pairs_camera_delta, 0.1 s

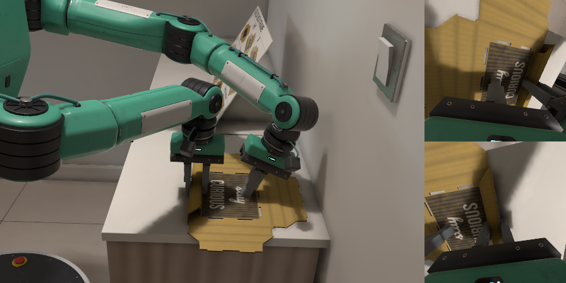R -35 99 1022, -5 89 46, -100 -5 -1, 24. L 75 109 1022, -44 79 42, -90 -39 -20, 0. Base. Camera 1389, 3 -88 -47

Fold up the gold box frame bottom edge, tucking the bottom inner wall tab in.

R: position x=+1 y=+4 z=+2 rotation rx=+0.0 ry=-0.1 rz=+0.0 grip=-3 | L: position x=-1 y=+4 z=+3 rotation rx=+0.4 ry=-0.2 rz=+0.6 | base forward=+0 left=+0 turn_left=+0.0
